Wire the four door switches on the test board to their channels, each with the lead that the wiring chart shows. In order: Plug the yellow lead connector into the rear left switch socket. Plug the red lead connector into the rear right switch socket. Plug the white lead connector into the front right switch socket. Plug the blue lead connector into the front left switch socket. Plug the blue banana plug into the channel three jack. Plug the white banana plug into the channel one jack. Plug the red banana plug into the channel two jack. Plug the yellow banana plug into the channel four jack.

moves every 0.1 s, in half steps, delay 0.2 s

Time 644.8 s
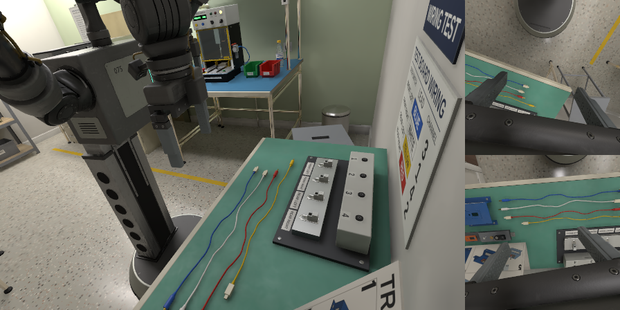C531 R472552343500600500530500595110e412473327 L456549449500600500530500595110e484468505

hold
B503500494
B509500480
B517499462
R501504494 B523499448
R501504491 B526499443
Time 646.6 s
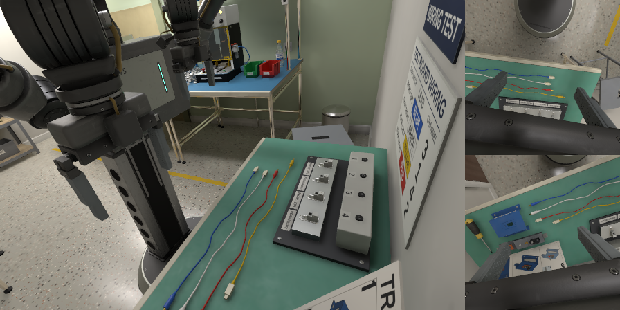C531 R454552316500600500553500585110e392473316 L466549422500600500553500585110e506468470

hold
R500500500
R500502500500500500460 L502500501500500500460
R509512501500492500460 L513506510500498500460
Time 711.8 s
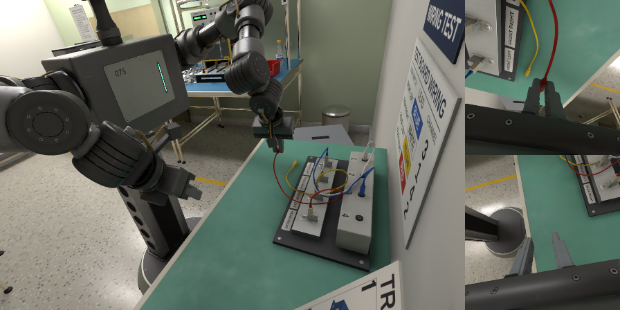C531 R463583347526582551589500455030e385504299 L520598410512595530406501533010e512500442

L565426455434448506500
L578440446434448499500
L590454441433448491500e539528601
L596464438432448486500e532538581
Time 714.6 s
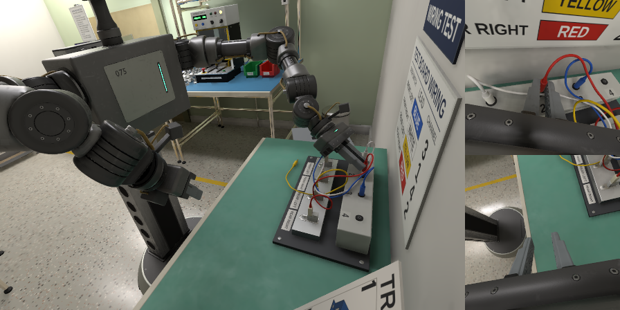C531 R463583347526582551589500455030e385504299 L571602377556553436425499434010e535535480

L499516502
L497518501
L497518501
L497520501503500502500
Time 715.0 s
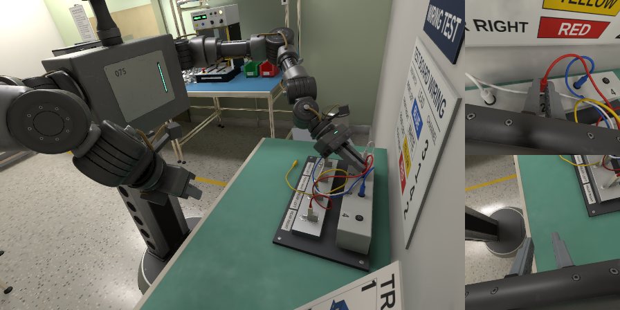C531 R463583347526582551589500455030e385504299 L571604377556553436425500434010e535536479

L496522502
L496526502506502506500
L496528502506502506500
L496528502
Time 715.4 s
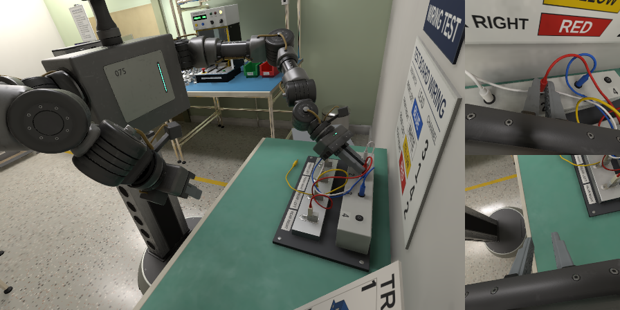C531 R463583348526582551589500455030e385504299 L571604377557552436425500434010e535537479

L496528502
hold
hold
L497520501
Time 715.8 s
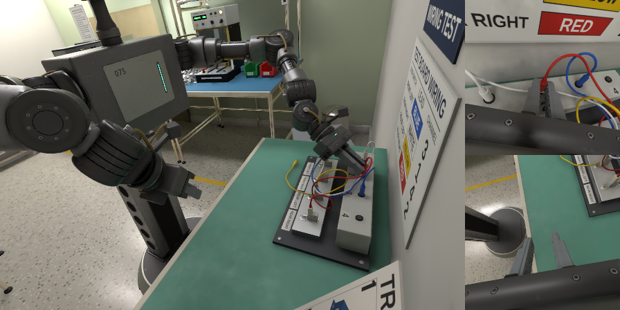C531 R462582348526582551589500455030e385504299 L571605377556552436425500434010e535537479

L497512501
L497494501504502505500
L497474501502500501500
L499454502498500499500
L499442502
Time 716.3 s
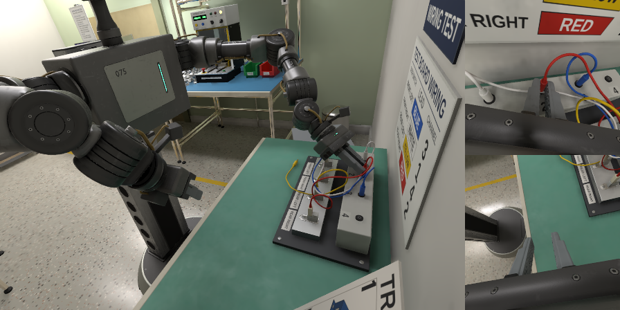C531 R463583347525582551589500455030e385505299 L571604377555555437425500434010e535537479

L499442502e502462508
L500446500e502458501
L501448498e500464504
L500446500e500464504
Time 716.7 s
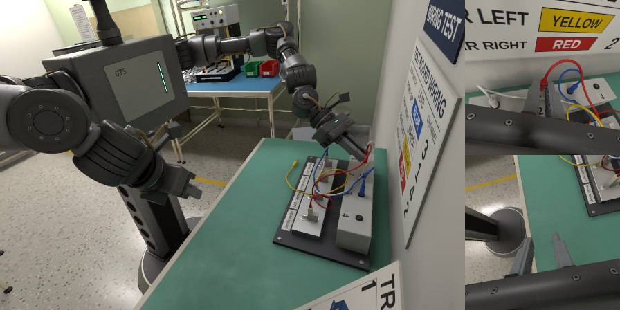C531 R463582348526582551589500455030e385504299 L571594378556553436425500434010e535531481

L494448503
L487454506
L481482510
L477514512
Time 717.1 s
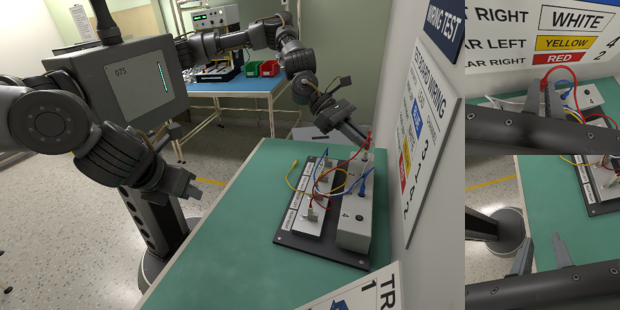C531 R463583347526582551589500455030e385504299 L570583378556553436425500434010e535523482

L483538509
L493548505
L499554502
L500552500
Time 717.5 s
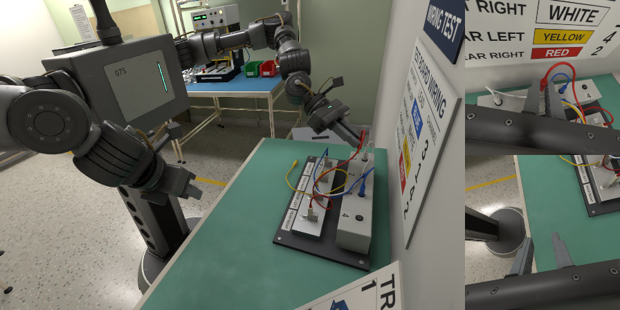C531 R463583347526582551589500455030e385504299 L566586380556553436425500434010e536523484

L504552498
L509546496
L523530488
L535512483
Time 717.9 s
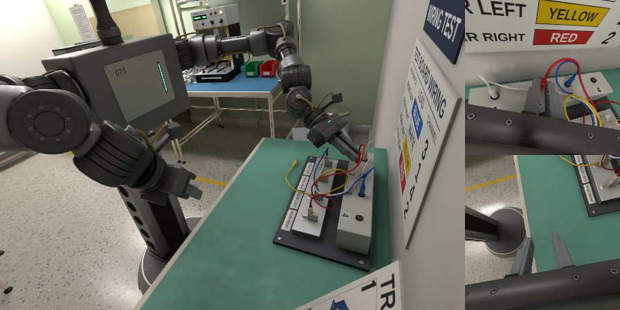C531 R463583347526582551589500455030e385504299 L567597379556553436425500434010e536530483

L532500484
L518500489
L497500501
L486498508
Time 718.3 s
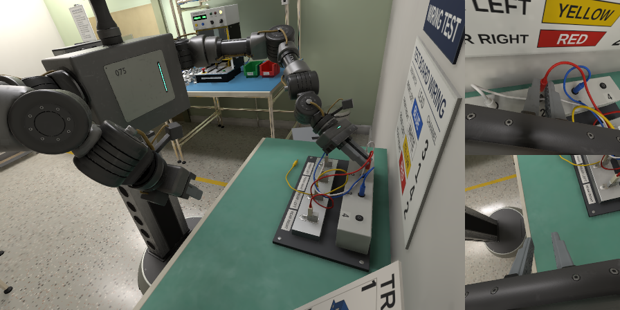C531 R463583347526582551589500455030e385504299 L573599377555553436425500434010e535534480

L486498508
hold
hold
hold
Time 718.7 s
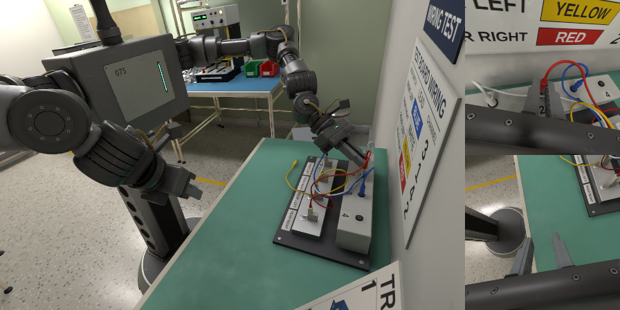C531 R463583348526582551589500455030e385504299 L571599377556553436425500434010e535534480

hold
hold
L501500503
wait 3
L500502500
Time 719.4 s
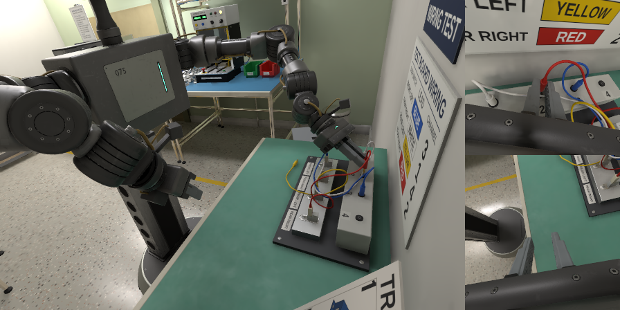C531 R463583347526582551589500455030e385504299 L571599378556553436425500434010e535534481

L498506499e500498496
L498510499
L499510497
L500512500
L499512502
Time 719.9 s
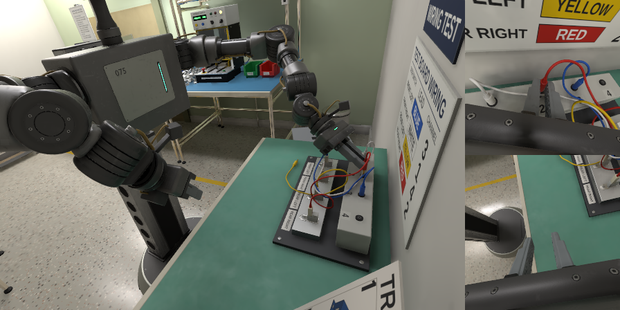C531 R463583347526582551589500455030e385504299 L571601377556553436425500434010e535534480

L499512502
L500512500
L500514500
L500516500502500501500
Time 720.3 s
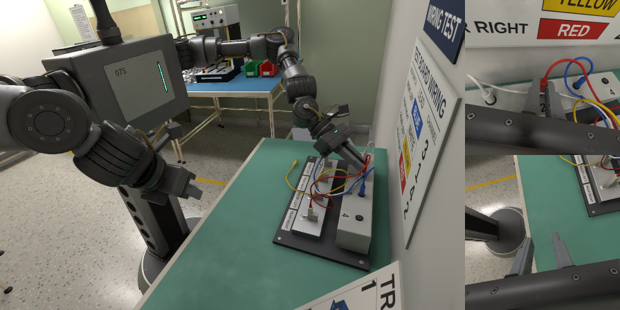C531 R463583348526582551589500455030e385504299 L571603377556553436425500434010e535535480

L500518500
L498516499
L497520501503500502500
L497522501
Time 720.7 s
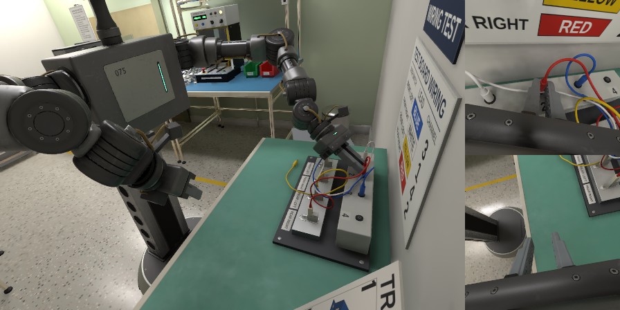C531 R463583348526582551589500455030e385504299 L571604377556553436425500434010e535536479

L497526501
L497530501504502505500
L497528501
hold
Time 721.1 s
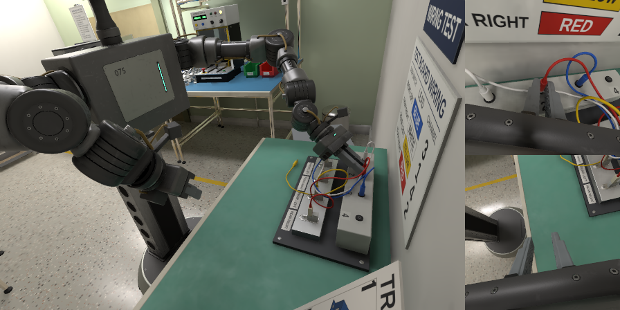C531 R463583348526582551589500455030e385504299 L571605377557552436425500434010e535537479

hold
L497522501
L497512501
L498496499
L498476499502500501500
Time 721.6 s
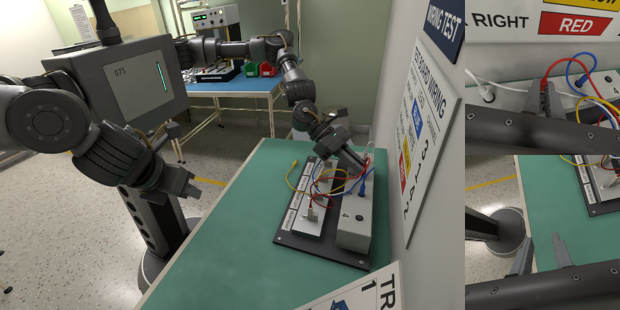C531 R463583348526582551589500455030e385504299 L571605377557552436425500434010e535537479

L497458501
L500442500497500498500
L500438500e503460506
L500446500
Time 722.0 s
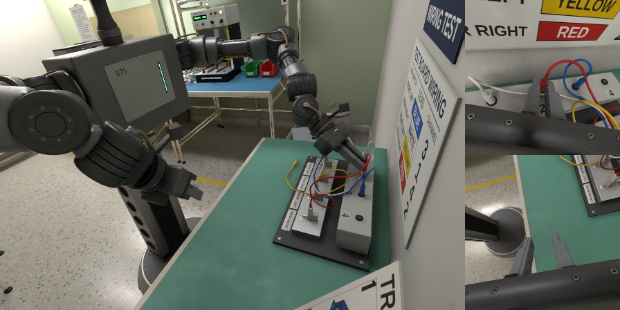C531 R463583347525582551589500455030e385504299 L571599377556553437425501434010e535534480

L500448500
L500446500
L494448503
L487454506
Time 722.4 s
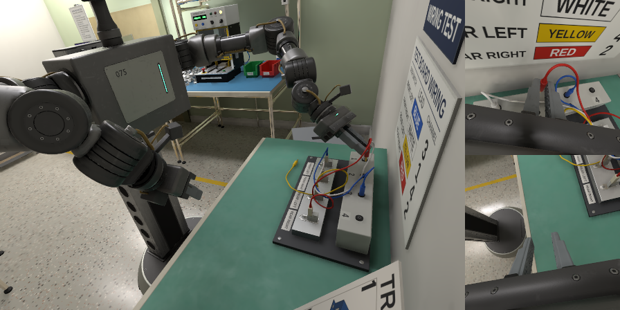C531 R463583347526582551589500455030e385505299 L571589377556553436425500434010e535527481

L481480510
L479514513
L483538509
L493550505
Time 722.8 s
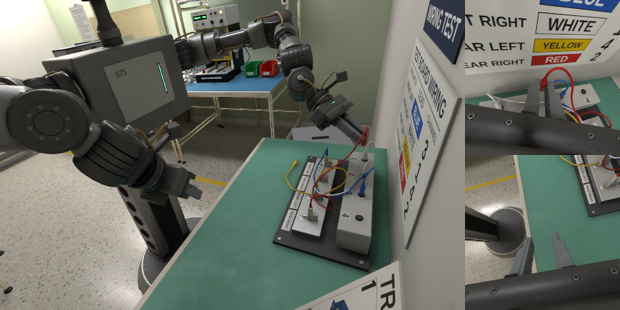C531 R463583347526582551589500455030e385505299 L568582379556553436425500434010e535522483

L497554501
L500554500e501528491
L504550498
L509546496
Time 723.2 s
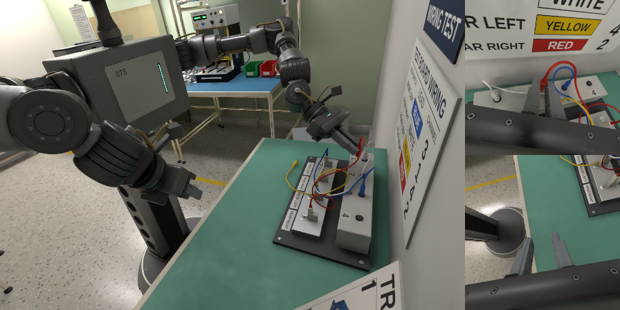C531 R463583347526582551589500455030e385505299 L566592380556553436425500434010e536528483

L523530488
L536512482
L532502484
L518500492
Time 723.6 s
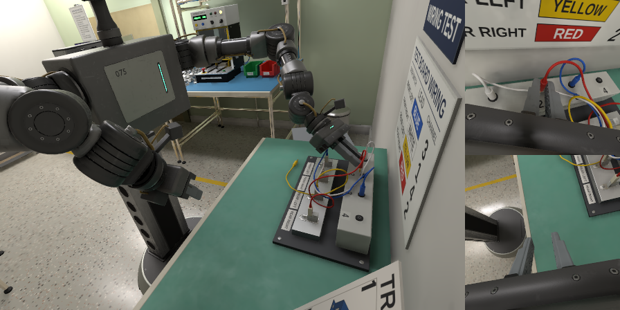C531 R463583347526582551589500455030e385505299 L569599378556553436425500434010e535533481

L499498502
L486498508
L486498508
hold
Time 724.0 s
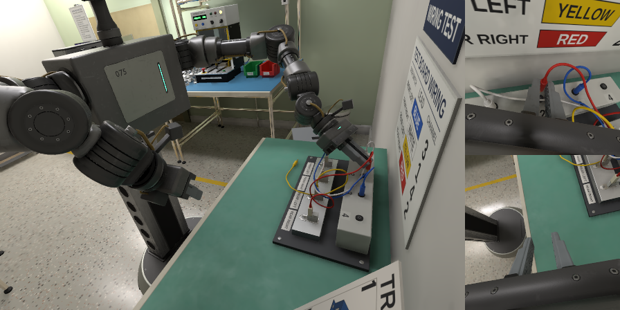C531 R463583347526582551589500455030e385505299 L572599377556553436425500434010e535533479

hold
hold
L500502500
L500506500
L498510499
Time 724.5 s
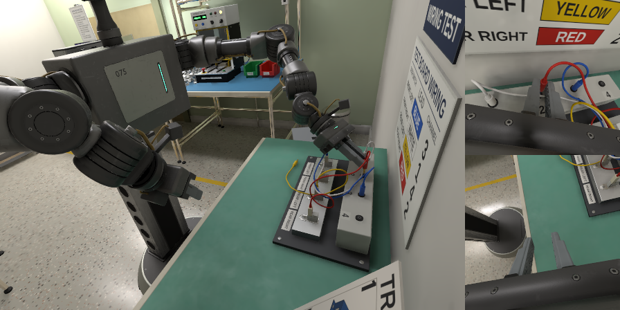C531 R463583347526582551589500455030e385505299 L571599377556553436425500434010e535533480

L498512499
L500512500
L500512500502500501500
L500512500
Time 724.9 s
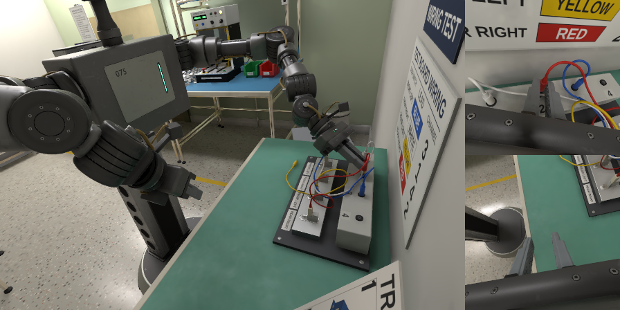C531 R463583347526582551589500455030e385505299 L571601377556553436425500434010e535534480

L500514500
L500518500
L500516500
L500518500501502503500
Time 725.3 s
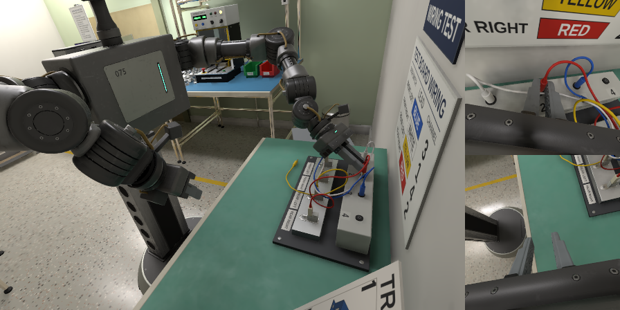C531 R463583348526582551589500455030e385504299 L571603377556553437425500434010e535536479

L498516499
L498518499503500502500
L498522499505500503500
L498526499
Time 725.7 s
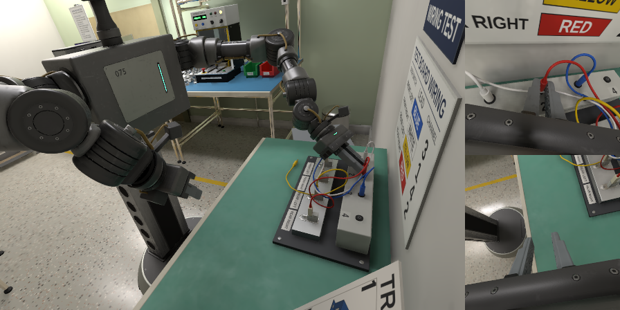C531 R463582348526582551589500455030e385504299 L571604377556553436425500434010e535537479

L498528499
L497528501
hold
hold
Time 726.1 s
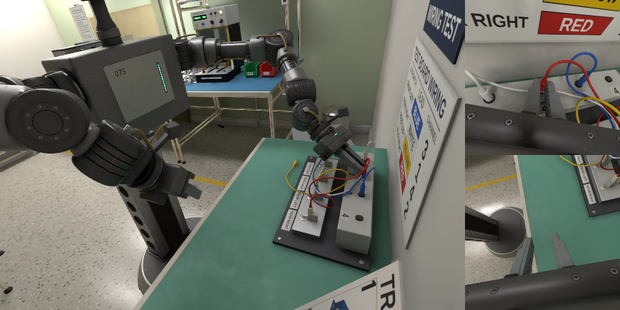C531 R462582348526582551589500455030e385505299 L571605377556553436425500434010e535537479

L498520499
L498512499504502505500
L498502499
L498494499501502503500
L498486499
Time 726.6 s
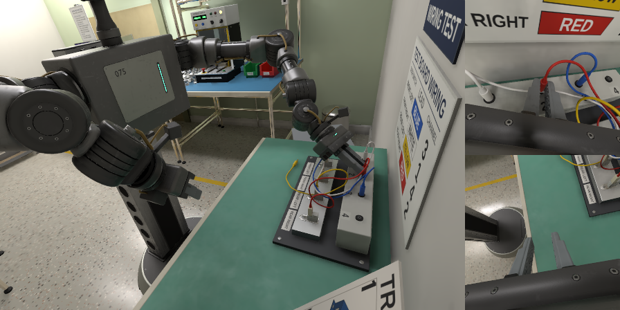C531 R463583348526582551589500455030e385505299 L571605377556553437425500434010e535537479

L498476499498500499500
L498468499
L498464499
L498482496e500484496
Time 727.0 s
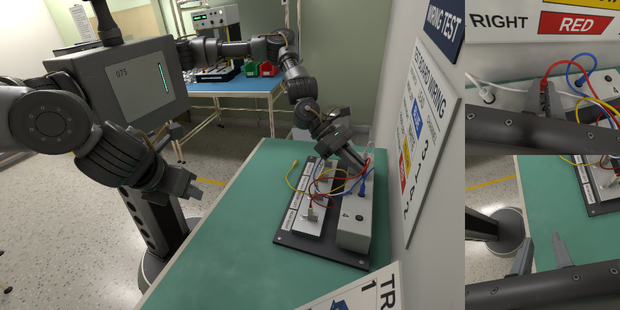C531 R463583347525582551589500455030e385505299 L571604377555555437424500434010e535536479

L501498491
L500506484
L496510484
L493510489
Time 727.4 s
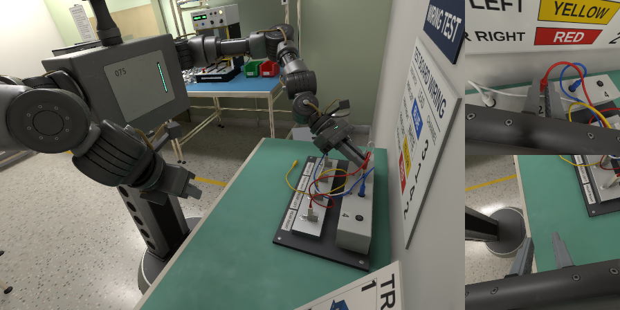C531 R463583348526582551589500455030e385504299 L570599376555553436425500434010e535533479

L495510497
L493508505
L489504507
L484500512
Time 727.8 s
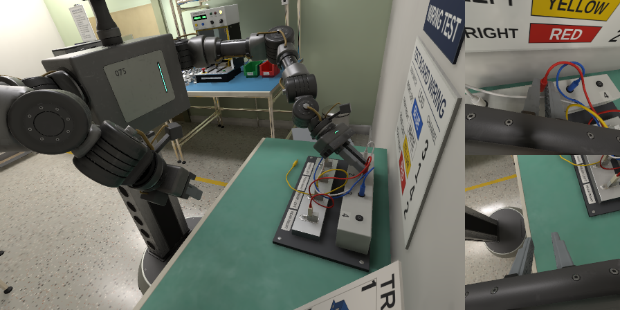C531 R463583347526582551589500455030e385504299 L570601374555554436425500434010e534534476

L480500511
L480500511
L482500511
L495494509
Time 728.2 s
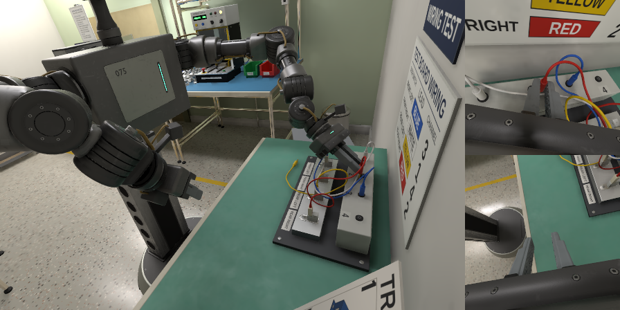C531 R463583347526582551589500455030e385504299 L567602376556553436425500434010e535534478

L504488505
L513486501
L519488499
L523494500
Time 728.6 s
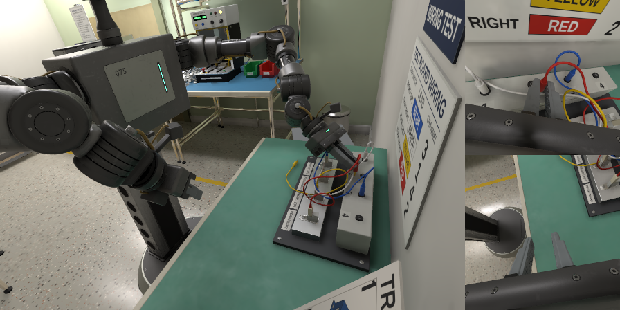C531 R463583347526582551589500455030e385504299 L565601377555554436425500434010e535534480

L522498499
L516500500
L510500499
hold
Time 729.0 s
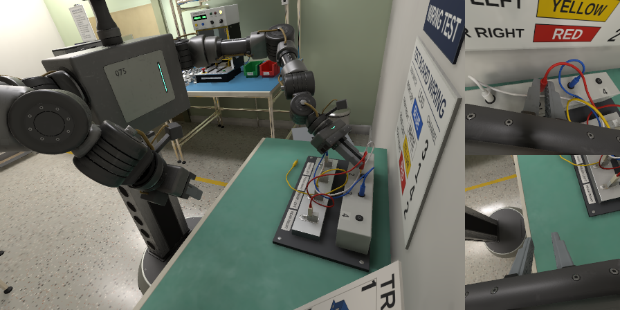C531 R463583347526582551589500455030e385504299 L569599377556554436425500434010e535533480

hold
hold
L502502501498500499500
L501506503
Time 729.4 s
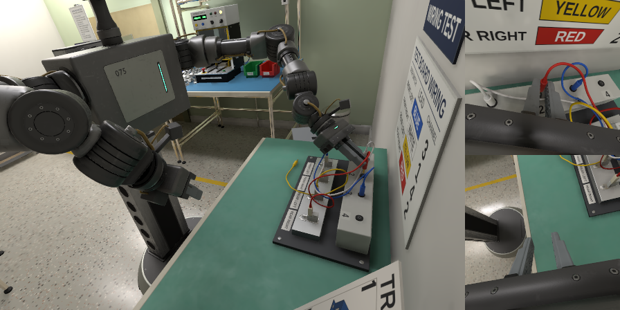C531 R463583347526582551589500455030e385504299 L571599377555553436425500434010e535533480

L502510504
L501510503
L500510500
L498512499
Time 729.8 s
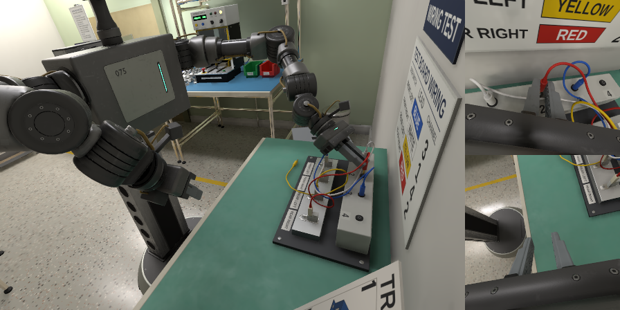C531 R463583347526582551589500455030e385504299 L571601378556553436425500434010e535534480

L498512499
L499512502
L499512502502500501500
L499516502
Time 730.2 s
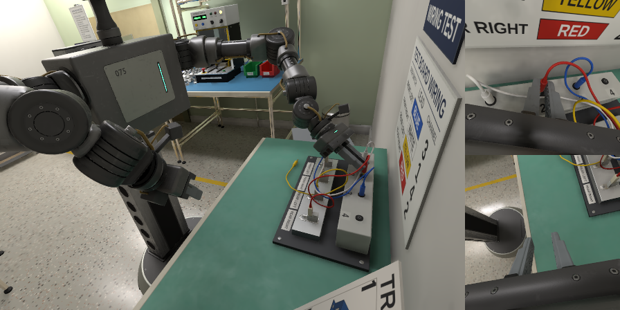C531 R463583347526582551589500455030e385504299 L571602377556552436425500434010e535536480

L499518502
L499518502
L499518502503500502500
L499522502
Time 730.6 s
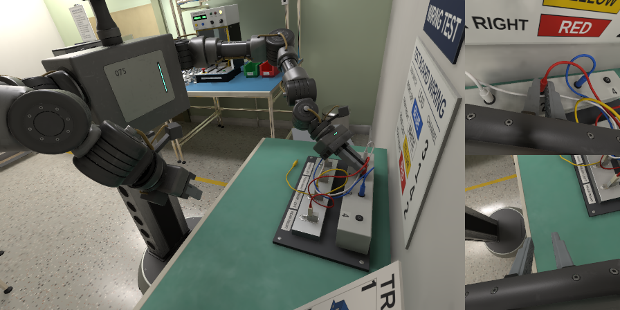C531 R463583347526582551589500455030e385504299 L571604377556552436425500434010e535537480

L499524502505500503500
L499528502
L499530502
hold
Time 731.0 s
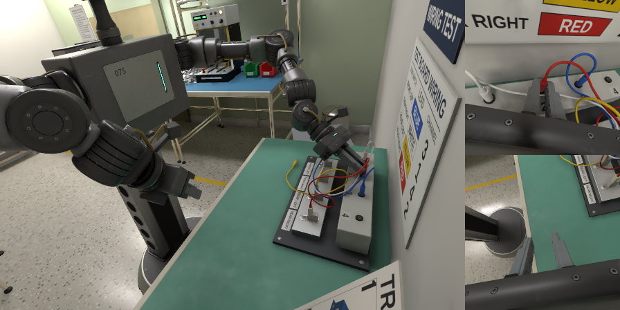C531 R463583348526582551589500455030e385504299 L571605377557552436425500434010e535537479

hold
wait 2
L499514502
L499508502506502506512
hold
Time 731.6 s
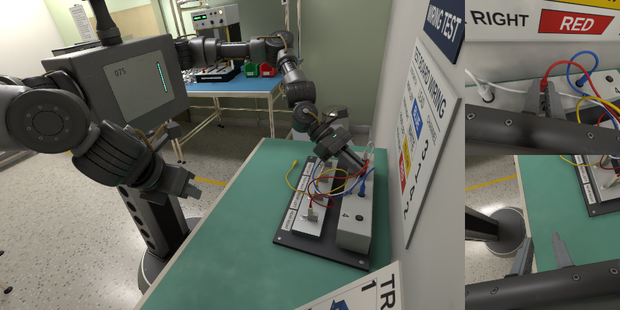C531 R463583348526582551589500455030e385504299 L571605377557552436425500434010e535538479

hold
hold
L496496502500500500500
L489488512
